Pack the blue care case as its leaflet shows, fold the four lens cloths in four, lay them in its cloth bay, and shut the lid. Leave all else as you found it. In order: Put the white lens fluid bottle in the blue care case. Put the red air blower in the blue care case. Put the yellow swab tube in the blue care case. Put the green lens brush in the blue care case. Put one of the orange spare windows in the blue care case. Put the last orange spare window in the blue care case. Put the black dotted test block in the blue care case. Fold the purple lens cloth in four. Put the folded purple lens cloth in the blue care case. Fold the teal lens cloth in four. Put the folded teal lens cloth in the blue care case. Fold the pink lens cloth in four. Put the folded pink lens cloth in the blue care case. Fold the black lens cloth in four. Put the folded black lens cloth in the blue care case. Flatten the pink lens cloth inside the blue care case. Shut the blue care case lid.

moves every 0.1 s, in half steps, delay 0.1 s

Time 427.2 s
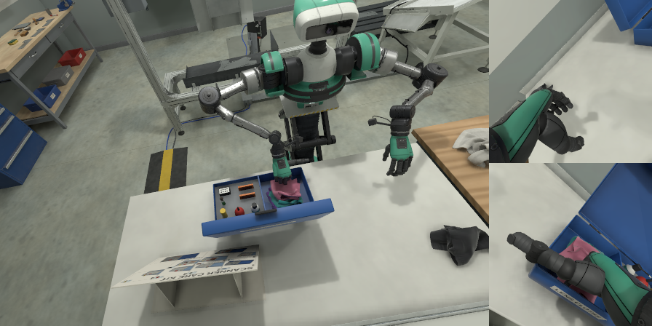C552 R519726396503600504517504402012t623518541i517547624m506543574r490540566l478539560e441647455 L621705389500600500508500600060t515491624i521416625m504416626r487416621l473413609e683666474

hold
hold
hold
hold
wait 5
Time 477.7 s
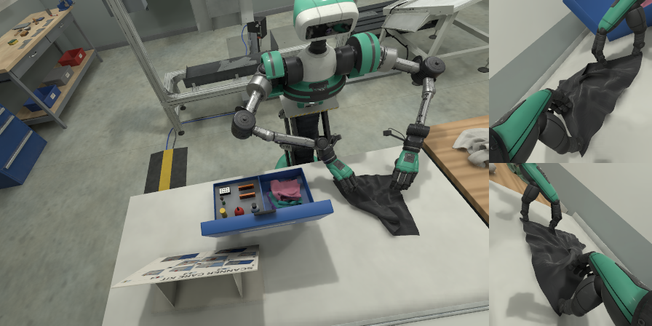C552 R581724385516597482564476427061t515511624i521586625m504586625r487586622l472589609e476657421 L632725384489597478544524586063t515491624i521413625m504414626r487414621l473411609e687665487

R497506508 L502502524
R497506508t501494500 L502502524t500503500
R495506507t501494500 L502502524
R495506507t501493500 L502502524t501504500
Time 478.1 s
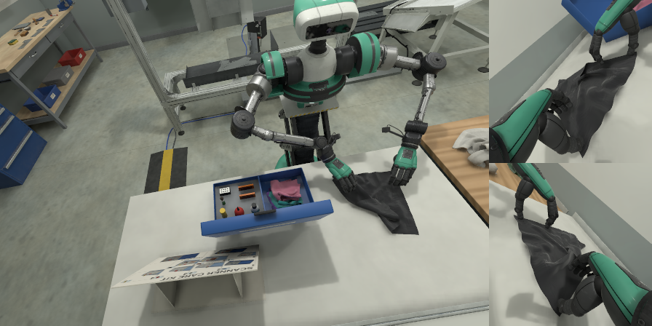C552 R581724386516597482564476427061t515510624i521586625m504586625r487586622l472589609e476657421 L633725389489597478544524586063t515492624i521413625m504414626r487414621l473411609e688662491

R495506507t501493500 L502502524
R495506507t501493500 L502502524
R495506507t501493500 L502502524
R495506507 L503502521
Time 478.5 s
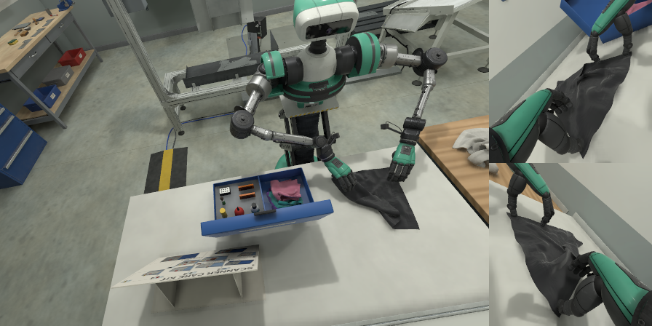C552 R580724387516597482564476427063t516508625i521586625m504586625r487586622l472589609e475657422 L633725394489597478544524586064t515493624i521413625m504414626r487414621l473411609e689659495

Rt500493499 L502502517
R497508503 L501502510t500502500
hold
hold
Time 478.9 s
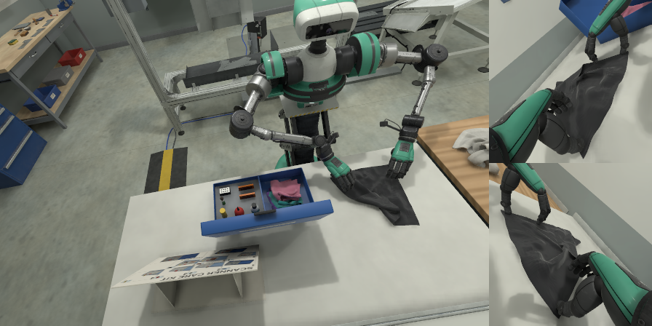C552 R580724388516597482564476427065t516507624i521586625m504586625r487586622l472589609e475657422 L634725397489597479544524586065t515493624i521413625m504414626r487414621l473411609e690657496

Rt500495500
R498506501500500500500
R500508500504500502500 L500504500503500500500
R499508498505500503500 L499504498506500498500
R500508497507500505500 L500506497509500495500
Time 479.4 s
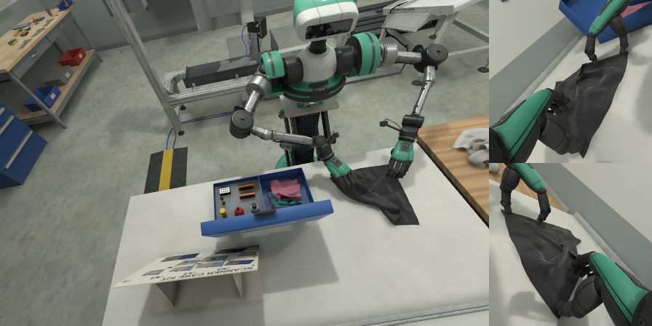C552 R580724388514598484564478426065t515506624i521586625m504586625r487586622l472589609e475656421 L634725397490598481545522587064t515493624i521413625m504414626r487414621l473411609e690657496

R500508497507500508500 L499506496509500495500t501502500
R502508499507500508500t499496501 L500506497509500495500
R500508500508500506500t499497501 L500504497509500495500
R500508500508500506500 L500504497510500497500
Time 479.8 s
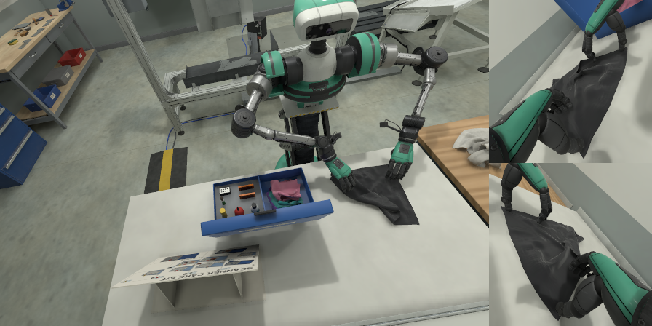C552 R580725388510599489565486425067t515505625i521586625m504586625r487586622l472589609e478654420 L634726397494599487545514588064t515493624i521413625m504414626r487414621l473411609e689659493

R499508498508500506500t500499500 L497504497510500497500
R500508497508500506500 L497504497509500495500t500501500
R500508497508500506500t500500499 L497504497507500496500
R502508499505500506500 L499504496507500496500
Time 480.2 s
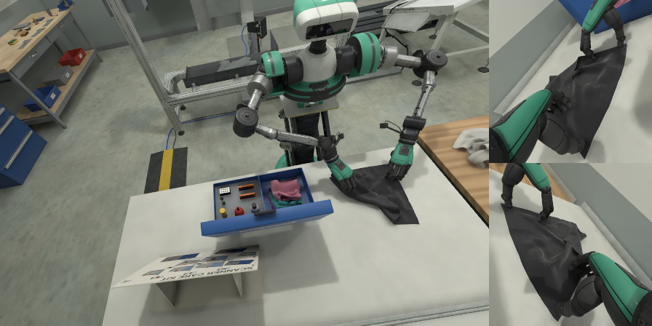C552 R580726387505600495566493425067t515505625i521586625m504586625r487586622l472589609e480652418 L633727397497600494546507589065t515494624i521413625m504414626r487414621l473411609e688661491

R502506499505500506500t500501500 L500504497507500496500
R500506500504500505500t500502500 L499502498507500496500t500499500
R499504498505500503500 L499502498505500496500
Rt500503500
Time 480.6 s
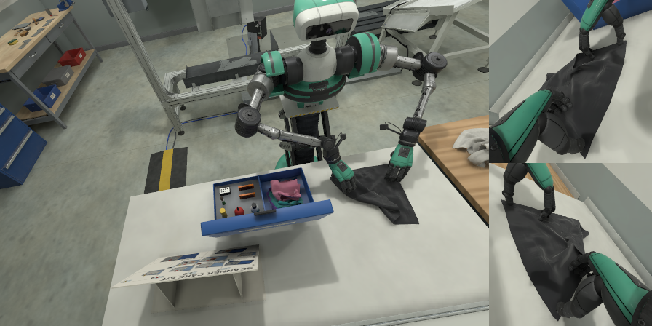C552 R580727388501600499566499425066t515505624i521586625m504586625r487586622l472589609e482651418 L633728396499600499546501589065t515494624i521413625m504414626r487414621l473411609e688663488

hold
L500500500
Rt500502500 Lt499499500
R500502500t500503500
R500504500
Lt500499500
hold
Lt500499500
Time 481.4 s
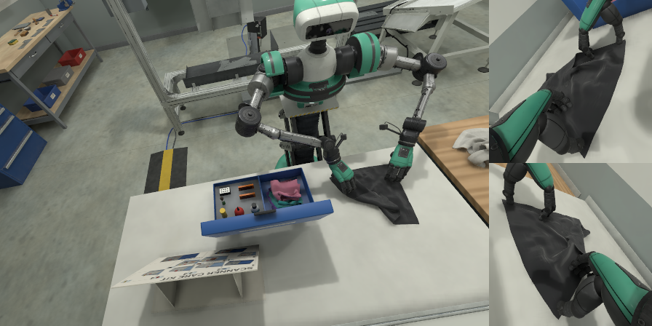C552 R580727387501600500566499425065t515507624i521586625m504587625r487586622l472589609e483651417 L633728396500600499546501589064t515493624i521413625m504414626r487414621l473411609e688663488

hold
Rt501503501 Lt500499500
hold
hold
L500502497
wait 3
